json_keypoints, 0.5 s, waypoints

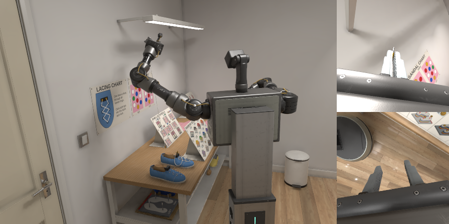R 499 -28 200, 5 15 -99, 96 27 9, 50. L 613 506 903, 93 31 20, 35 -60 -72, 4. Base. Camera -1230 398 852, 97 0 -25, -2 -100 -7
{"right": {"points": [492.6, -45.8, 318.6, 465.6, -37.9, 196.8, 532.6, -18.8, 203.3]}, "left": {"points": [501.5, 469.1, 878.8, 617.4, 499.0, 894.0, 608.7, 513.6, 911.7]}, "base": [0.0, 0.0, 0.000]}

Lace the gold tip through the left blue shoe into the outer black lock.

{"right": {"points": [483.5, -43.0, 322.3, 457.9, -35.3, 200.2, 524.8, -16.2, 207.4]}, "left": {"points": [486.7, 474.4, 881.8, 601.7, 505.4, 899.5, 594.5, 517.4, 913.8]}, "base": [-123.7, -9.6, 0.156]}
